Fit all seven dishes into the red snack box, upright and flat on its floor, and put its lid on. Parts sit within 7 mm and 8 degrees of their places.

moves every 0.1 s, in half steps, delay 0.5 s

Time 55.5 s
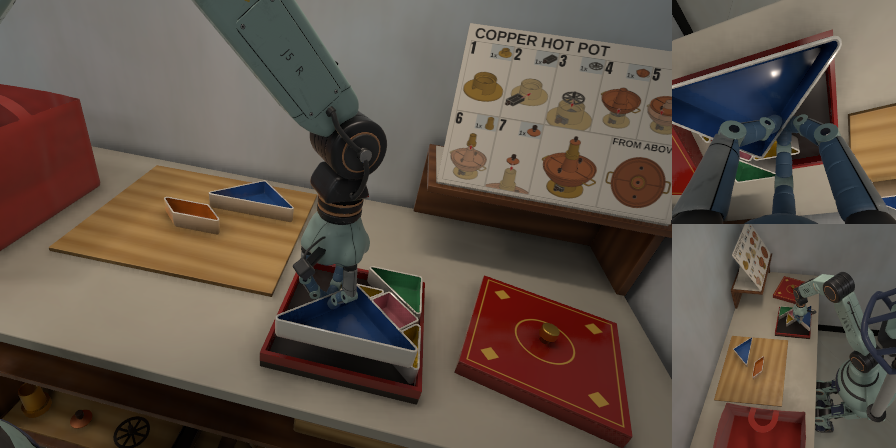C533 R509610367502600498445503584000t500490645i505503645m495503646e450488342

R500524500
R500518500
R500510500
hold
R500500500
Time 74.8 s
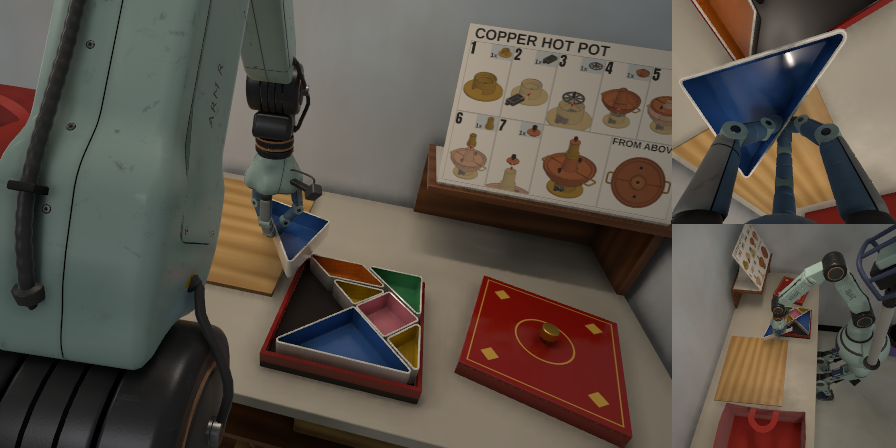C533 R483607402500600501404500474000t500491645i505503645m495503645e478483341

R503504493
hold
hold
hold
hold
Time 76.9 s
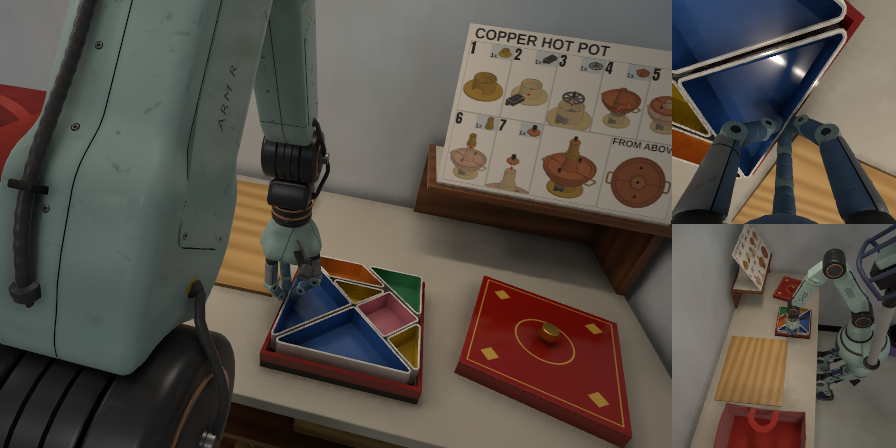C533 R492622381502600500402502521000t500491645i505503645m495503645e482483340

Rt500498500i502501500m498501500
R498498501t500496500i503502500m497502500
R500492500t500490499i510506500m490506500
R502480499t500479499i518510500m482510500
R504464499t500483500i516509501m484509501
R509452499t500491501i511506501m488506501
R528452497t500499501i505503501
R551458495
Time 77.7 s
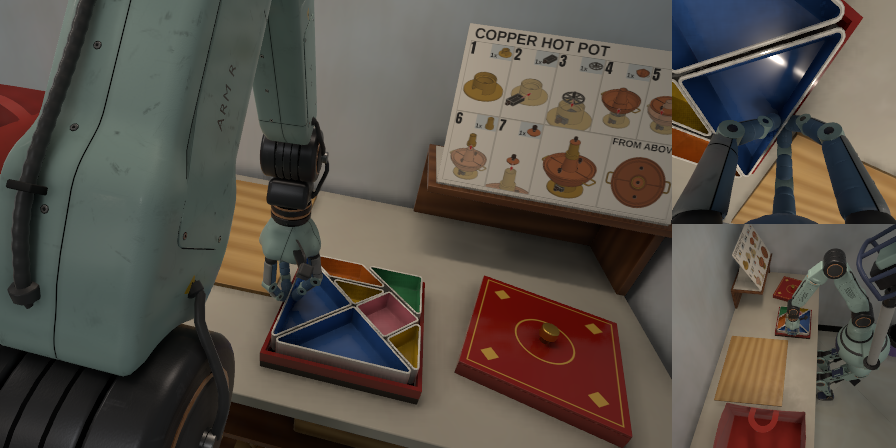C533 R492621381502600499402502521005t500486646i508505646m492505646e482483340

R583472492t500501500
R608486489i501500500
R624496487
R629500488500500500500
R633500485
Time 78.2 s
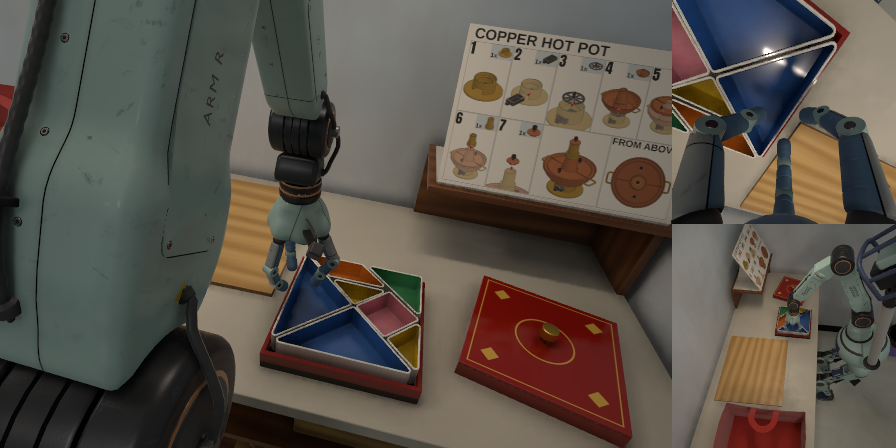C533 R497611381502600500402502521043t500469646i525515647m475515647e482478332

R633500485
R633502485
R635504486
R634506487500500500500
R634506487
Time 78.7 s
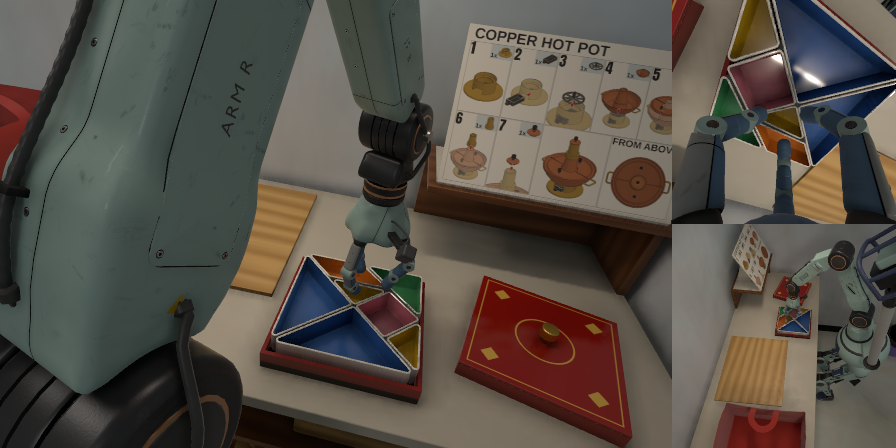C533 R528608377501600500402501521044t500470646i526515647m474515647e491479331

R634508487
R631512487
R624512487
R611512489502500499500
R581510493
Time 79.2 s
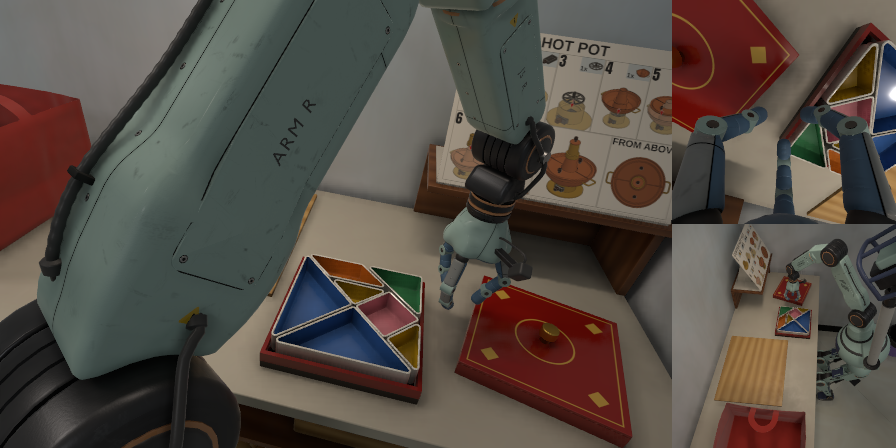C533 R564608373500600499402500521044t500470646i526515647m474515647e509487334

R549508496
R523504498
R507502500
hold
hold
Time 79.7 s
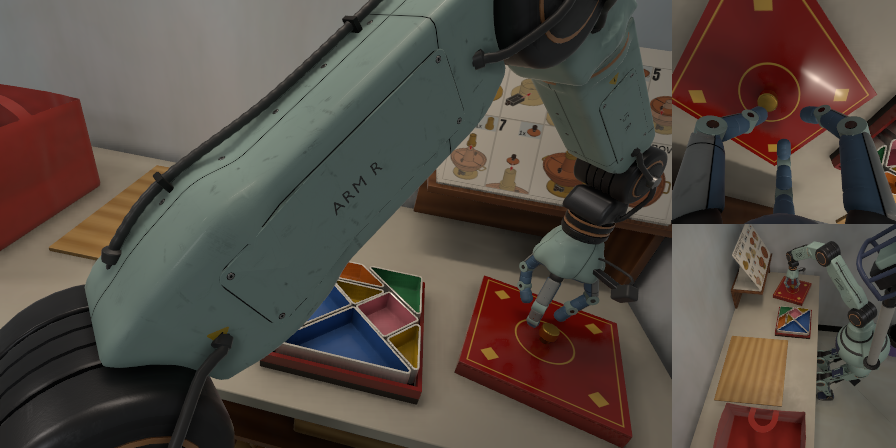C533 R596611370500600500402500521044t500470646i526515647m474515647e529502334

R500500500
hold
hold
R499506498t500505500i495497500m504498500
R498512497
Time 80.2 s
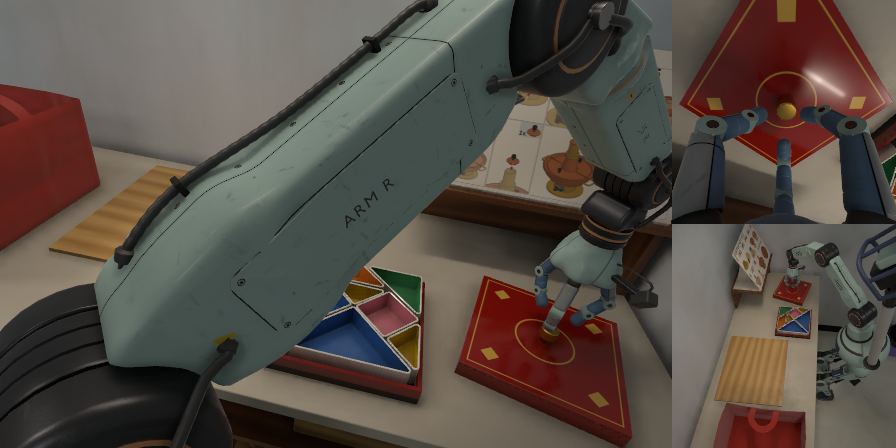C533 R601612369501600500402501521044t500470646i526515647m474515647e533507334

R498520494t500505500m504498500
R498524494t500505500i495497500m504498500
R499528496t500505500i495497500m504498500
R499528498t500505500i495497500m504497500
R500522500t500505500i498499500m504497500
R501514502t500499500i500500499m504497500
Rt500499500m505498500
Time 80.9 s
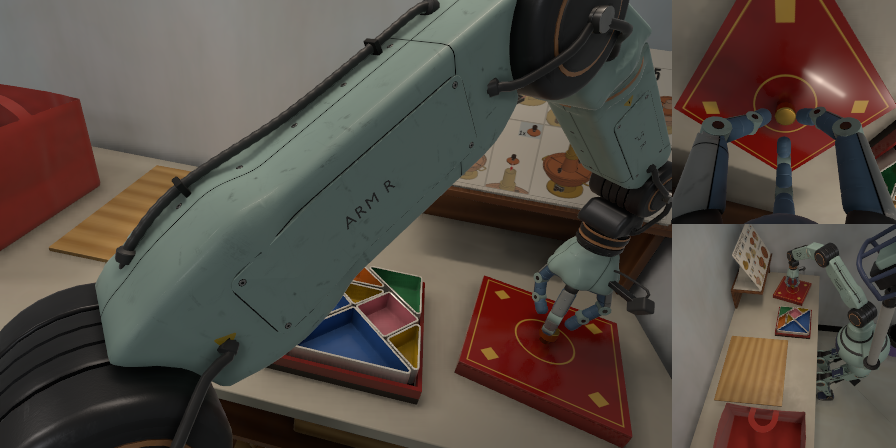C533 R601615368501600500402501521034t500475646i521512647m478513647e533507334

R498504501m505498500
Rt500508497i490494496m508496496
Rt500520490i475486486m522488485
Rt500526486i469483479m528484478
Rt500524487i471483480m527485480
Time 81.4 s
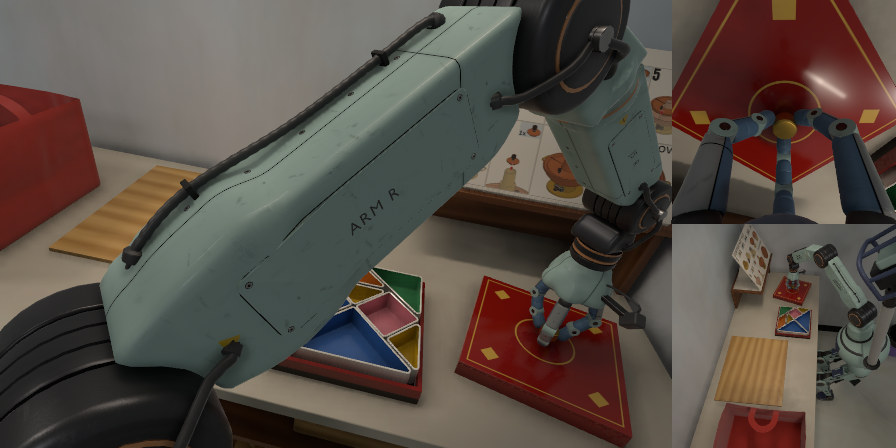C533 R601620368501600500402501521026t500479647i519511647m483509647e535510335

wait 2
R500488500
R500474500
R500456500
R500444500
R500438500
R497440500t500526485i468480476m529483477
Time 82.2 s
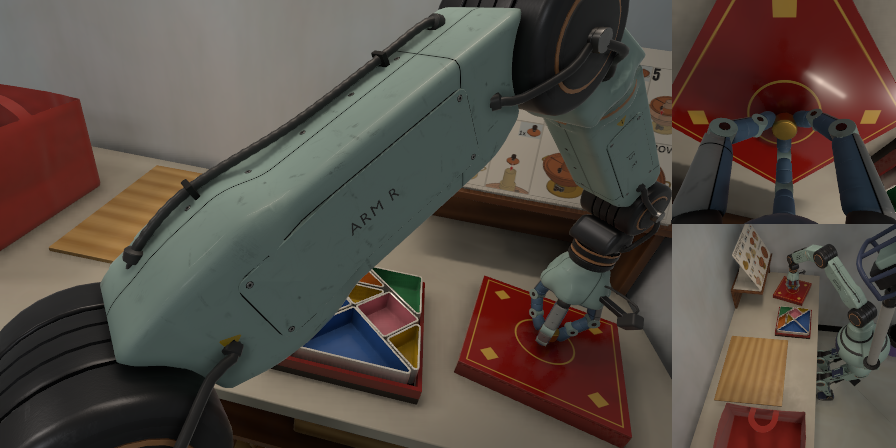C533 R601621368501600500402501521021t500481646i517511646m486508646e535510335

R490452500t500529483i465478472m532481473
R475466503500498500500t500531480i463477468m535480469
R445484505500494500500
R415492509500492500500
R389498511500490500500
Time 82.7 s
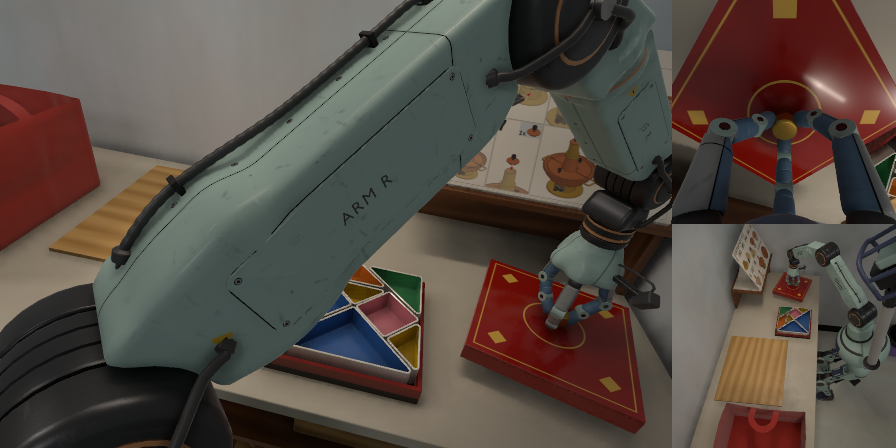C533 R601609368501600500402501521021t500481646i517511646m486508646e532505333

R374498510500488500500
R365498511498488501500
R363498512498488501500
R363500512500488503500
R365502511500488503500
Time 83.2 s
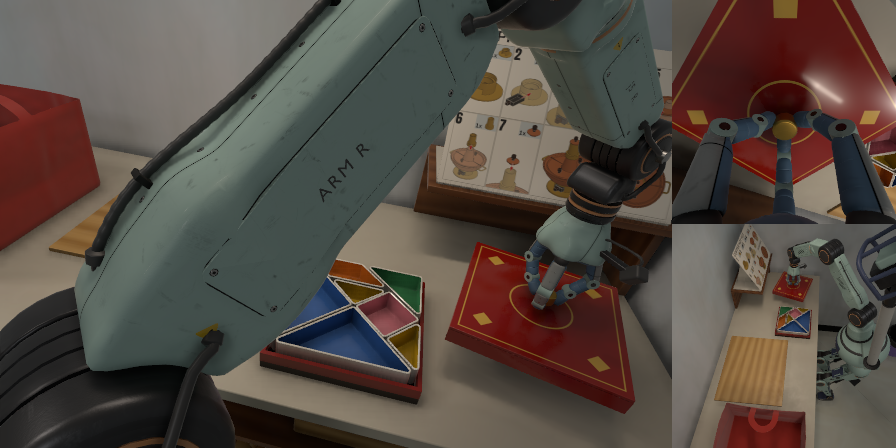C533 R589602369501600500402501517020t500481646i517511646m487508646e523495332

R371504512500488503500
R373504513500488503500
R393504509500490500500
R419504507500492500500i463476467
R450504506
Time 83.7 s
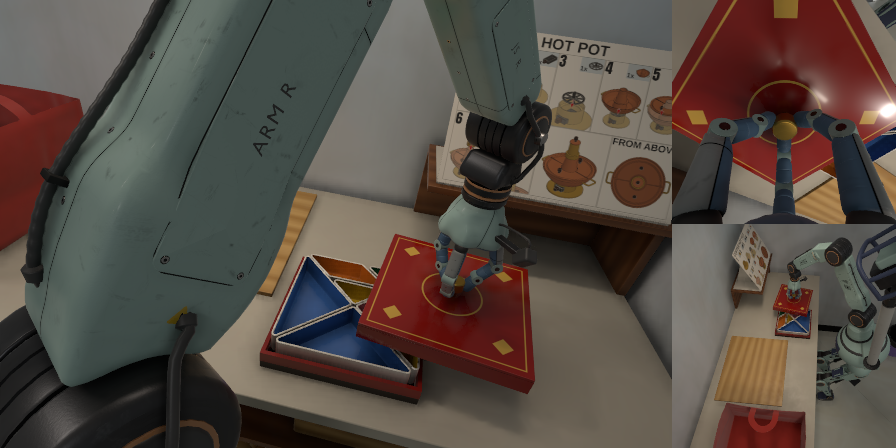C533 R553602373502600500400502506020t500481646i517511646m487508646e502482330

R475504503500498503500
hold
hold
hold
hold
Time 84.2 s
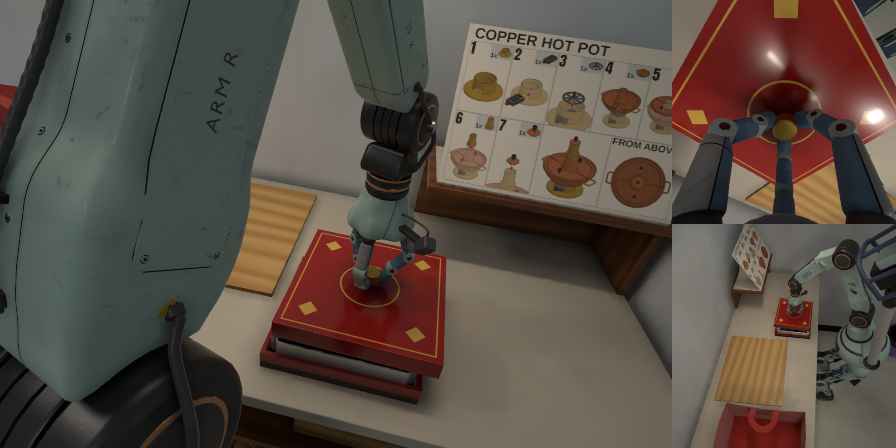C533 R523603375502600500400502496020t500481645i517511646m487508646e489477326

hold
R500500500
R500502500498498501500
R500506500498496501500
R501508502
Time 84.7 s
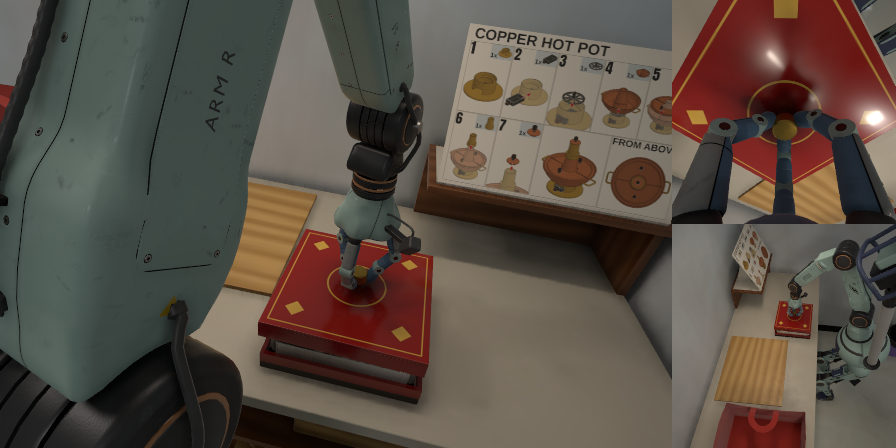C533 R520604376501600500400501495020t500481646i517511646m487508646e488476327

R500510500497500500500
R500510500i464475467
R500510500
R500508500
R500510500
R500510500
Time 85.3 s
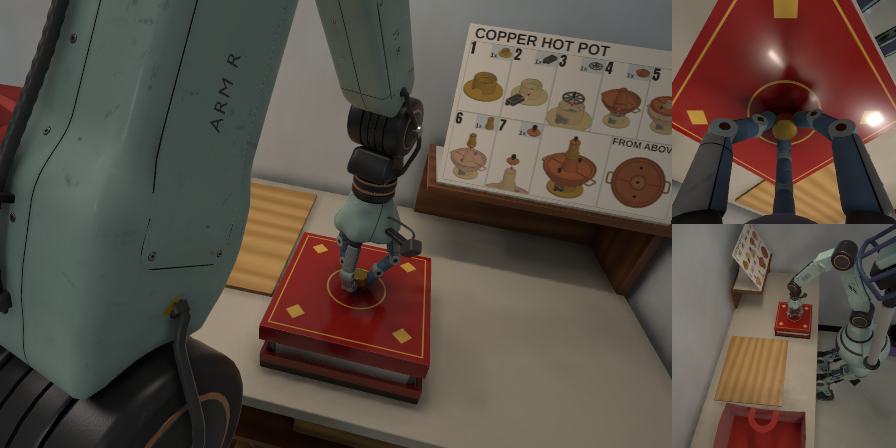C533 R520606376500600499400500494020t500481646i517511646m487508646e489477328

R500510500
R500508500
R500508500
R500510500
R500510500
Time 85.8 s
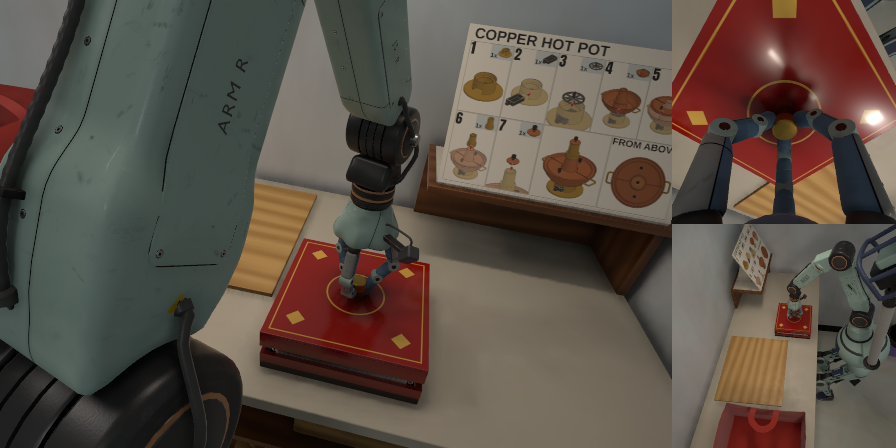C533 R520609376500600498400500494020t500481646i517510646m487508646e490479330

R500510500
R500510500m534481470
R499512498
R500498500
hold
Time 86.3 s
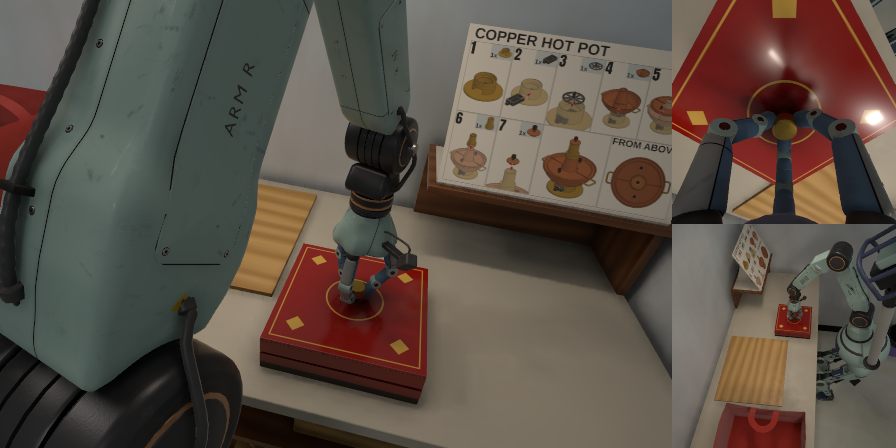C533 R520612376500600498400500494020t500481646i517510646m487508646e491480332

R500500500
hold
hold
hold
R499498498t500525486i468479476m528484479
